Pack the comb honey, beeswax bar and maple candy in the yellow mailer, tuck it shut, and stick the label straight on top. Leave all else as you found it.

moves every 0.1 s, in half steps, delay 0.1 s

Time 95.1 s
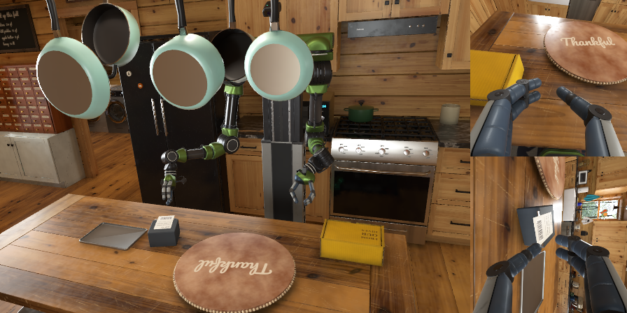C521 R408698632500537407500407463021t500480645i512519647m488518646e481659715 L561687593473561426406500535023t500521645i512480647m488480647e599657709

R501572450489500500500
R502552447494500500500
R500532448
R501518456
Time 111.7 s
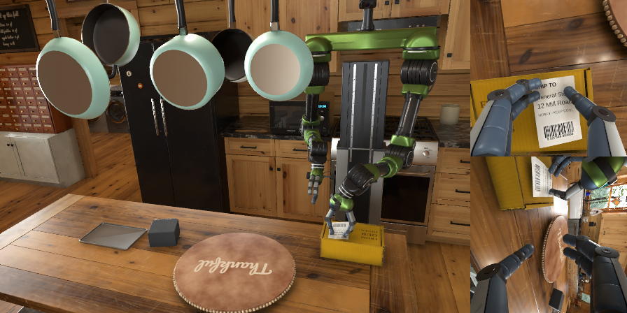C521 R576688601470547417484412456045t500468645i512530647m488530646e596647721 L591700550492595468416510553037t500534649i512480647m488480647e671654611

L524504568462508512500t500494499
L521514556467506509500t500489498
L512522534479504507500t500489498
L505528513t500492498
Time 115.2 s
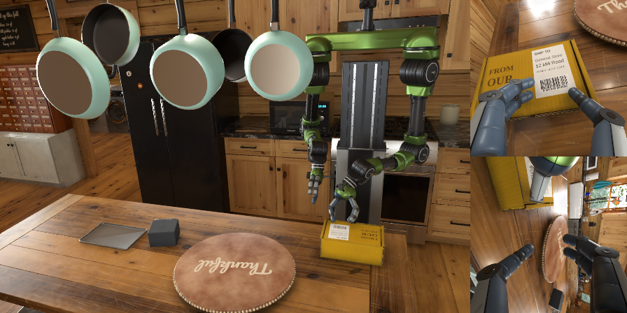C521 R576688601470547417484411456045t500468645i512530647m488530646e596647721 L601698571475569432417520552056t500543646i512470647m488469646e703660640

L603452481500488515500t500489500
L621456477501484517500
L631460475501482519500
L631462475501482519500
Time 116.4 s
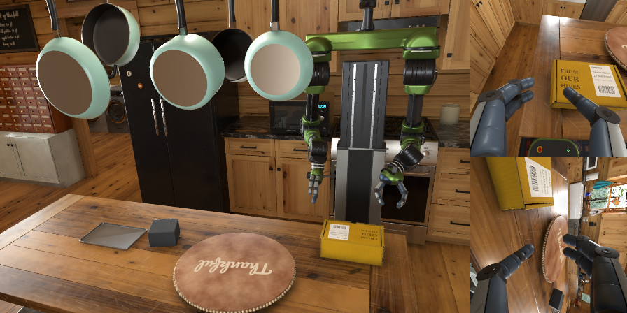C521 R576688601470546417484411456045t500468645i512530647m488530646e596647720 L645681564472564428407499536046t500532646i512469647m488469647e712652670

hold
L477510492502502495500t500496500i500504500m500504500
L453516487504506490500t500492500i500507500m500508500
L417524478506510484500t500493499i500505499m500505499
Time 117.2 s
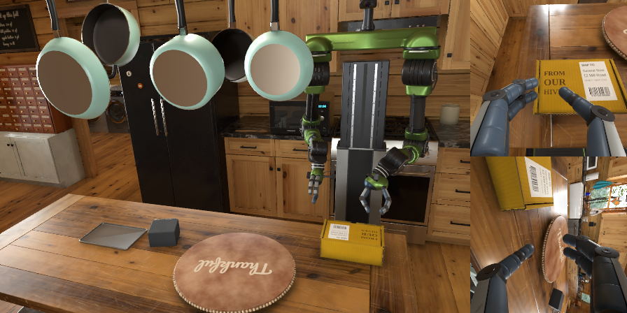C521 R576688601470547417484411456045t500468645i512530647m488530646e596647720 L625686559476572434410510543030t500524645i512477647m488476646e709658651

L369536473512516477500t500493498i500506499m500505499
L383542484514512481500t500486495i500511497m500511497
L398550495513508486500t500501500i500501500m500501500
L418556506513504490500i500497501m500498501
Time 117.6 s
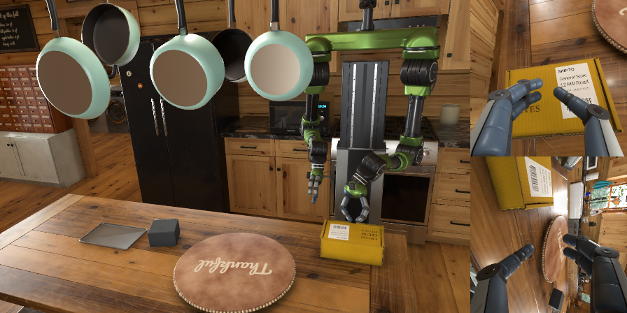C521 R576688601470547417484411456045t500468645i512530647m488530646e596647721 L602693556482580442416519551011t500513643i512485645m488485645e690660630

L437558509513502495500
L460552508
L478544505
L491530499502500499500
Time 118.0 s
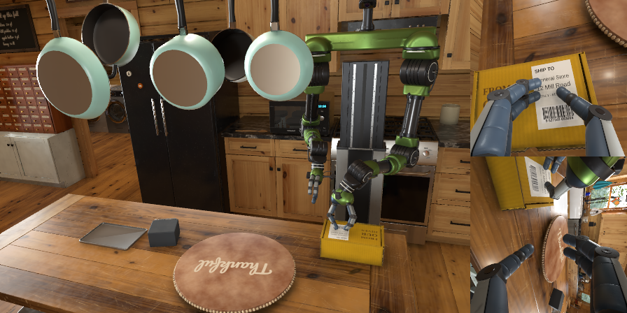C521 R576688601470547417484411456045t500468645i512530647m488530646e596647721 L594701558484583447417518553023t500521645i512480647m488480646e684659626

L497520499
hold
L501518497502500499500t500504502
L503510497t500505503
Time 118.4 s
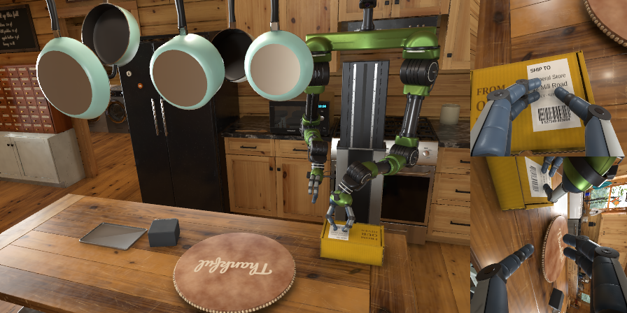C521 R576688602470546417484411457045t500468645i512530647m488530646e596647721 L593702558484583447417518553021t500518644i512480647m488479646e683659625

L504504498500500500500t500506503
L508496514492502501500t500507503
L514492533483504505500t500507502
L519498546477504507500t500506502
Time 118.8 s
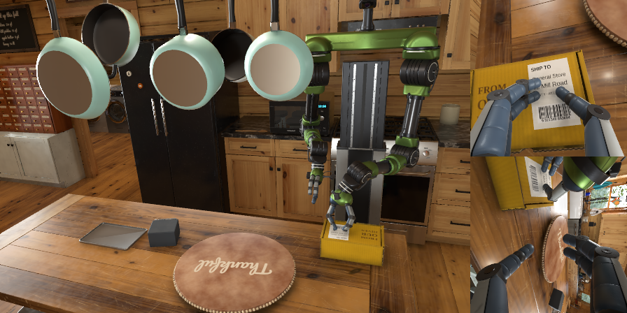C521 R576688601470547417484412456045t500468645i512530647m488530646e596647721 L594701560483581444417519553026t500523646i512480647m488480646e686660628

L521508550476506510500t500501500
L517518534482504508500t500498499
L509524516t500497498
L503522503t500497499
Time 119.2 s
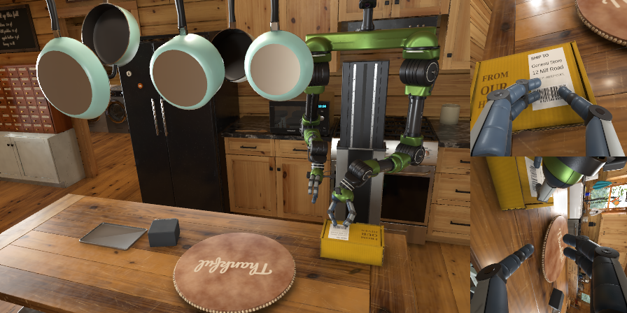C521 R576688602470546417484411457045t500468645i512530647m488530646e596647721 L597701567478573436418521553026t500523646i512480647m488480646e694660634

L501520497
hold
hold
hold
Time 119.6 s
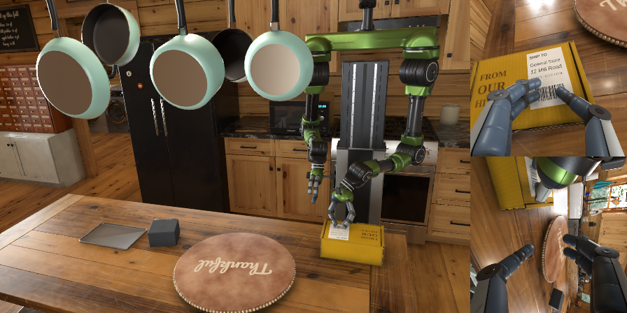C521 R576688601470546417484411457045t500468645i512530647m488530646e596647721 L596702567476572435417520553023t500520645i512480647m488480646e696660635

hold
Lt500502501
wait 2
L505508496499500498500t500512501i500491500m500492500
L507498497497500499500t500516501i500489500m500490500
L516482497496500500500t500518501i500491500
L529466497495498504500t500515500
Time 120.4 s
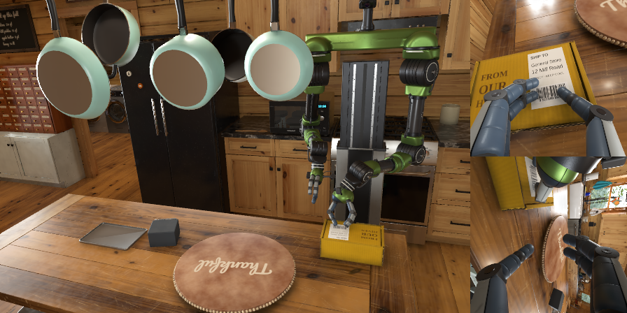C521 R576688601470546417484411456045t500468645i512530647m488530646e596647721 L597701567476571434417520552039t500529646i512472647m488473647e697660636

L554454495495494509500t500504500
L581450492497492512500t500496500
L607454492497488514500t500494500
L625458488499486518500t500495500
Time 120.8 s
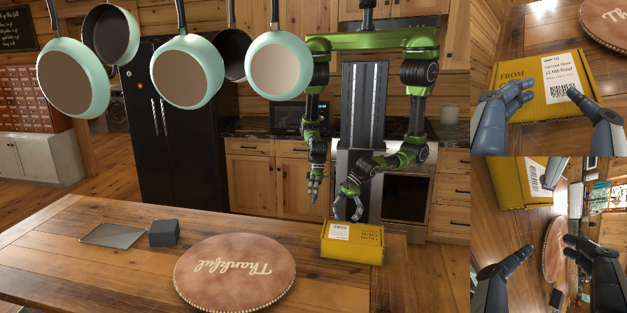C521 R576688601470546417484411456045t500468645i512530647m488530646e596647721 L607693567474569432415517549048t500535646i512470647m488470647e706659643

L633460487501484519500
L636462488501482519500
L625466488501484517500
L611470490499484513500
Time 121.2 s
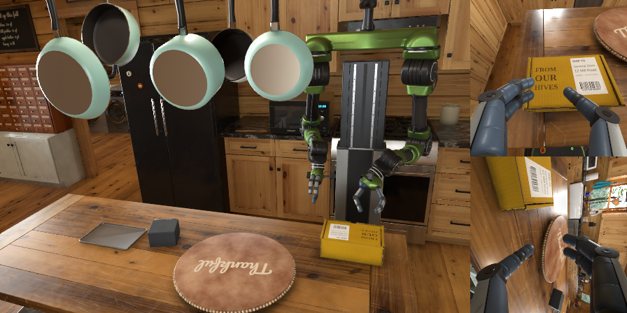C521 R576688601470546417484411456045t500468645i512530647m488530646e596647721 L627686565473566430410508543045t500532646i512470647m488470647e714656655

L586476492500488511500
L560484494500490506500
L533494495500494504500
hold
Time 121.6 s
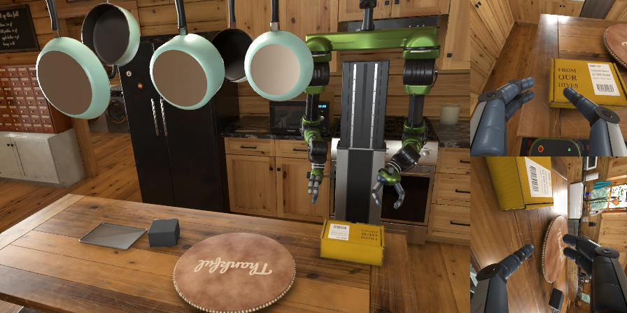C521 R576688601470546417484411456045t500468645i512530647m488530646e596647720 L643681564473565429407501536045t500532646i512470647m488470647e713652669

hold
hold
hold
hold
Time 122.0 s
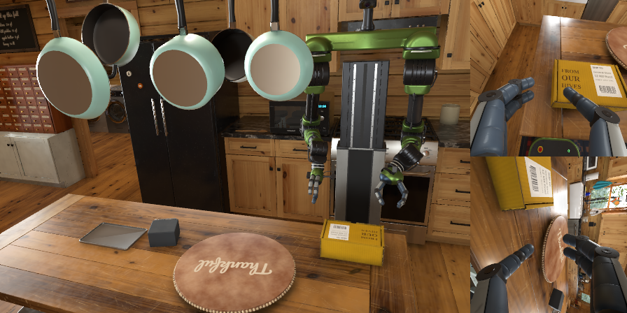C521 R576688601470547417484411456045t500468645i512530647m488530646e596647720 L645681564474564428406500535045t500532646i512470647m488470647e713651670

hold
hold
hold
hold
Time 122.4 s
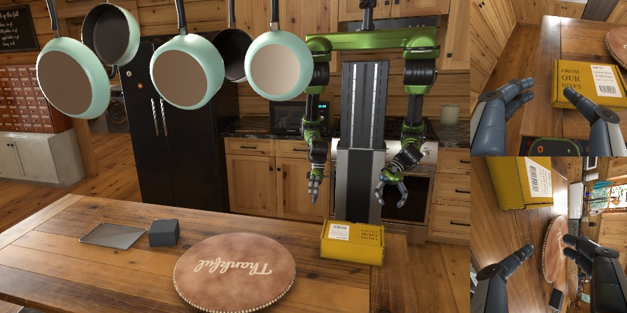C521 R576688601470546417484411456045t500468645i512530647m488530646e596647720 L645681564474564428406500535045t500532646i512470647m488470647e713651670

hold
hold
hold
hold
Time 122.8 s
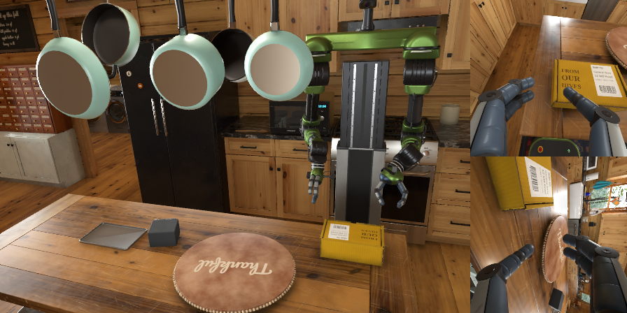C521 R576688601470546417484411456045t500468645i512530647m488530646e596647720 L645681564474564428406500535045t500532646i512470647m488470647e713651670

done
